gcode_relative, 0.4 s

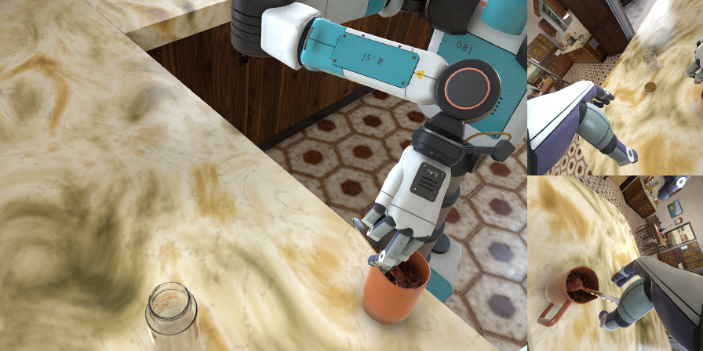R 428 98 158, 12 -25 -96, 84 54 -4, 58, tips 15 11 122, 23 84 123, 7 83 123, -8 31 78, -18 32 70. L 526 312 285, 0 0 -100, -87 50 0, 93, tips 15 10 122, 21 -103 119, 4 -105 123, -13 -106 119, -28 -102 98. Camera 810 234 658, -48 -48 -73, -75 65 6

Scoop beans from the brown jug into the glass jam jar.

T1 G91 G1 X1.4 Y-2.9 Z-5.1 A1.4 B-0.2 C0.6 S36.8
T1 M100 (thumb) 0.4 6.9 0.1
T1 M100 (index) 0.0 -8.2 -0.3
T1 M100 (middle) 0.0 -8.8 0.1
